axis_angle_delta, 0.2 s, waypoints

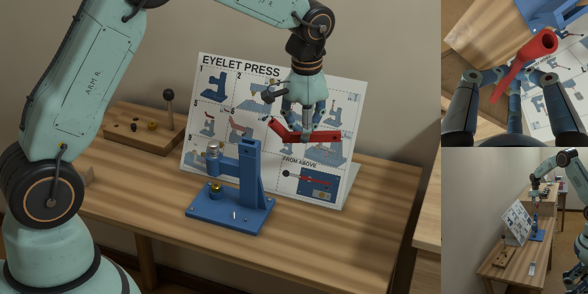R 371 -365 1017, 0 -1 -100, 96 27 0, 5, tips 0 -17 146, 6 5 143, -5 5 145. Base. Camera -676 -530 1748, 77 26 -59, 29 -96 -4

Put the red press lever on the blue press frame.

position: -0.2 5.1 1.9; rotation: 0.02 0.02 -1.00 9.4; gripper: 0.8; thumb: 0.0 2.1 -1.2; index: -1.8 -1.2 -1.5; middle: 1.7 -1.8 -1.5
base: 0.0 0.0 0.0
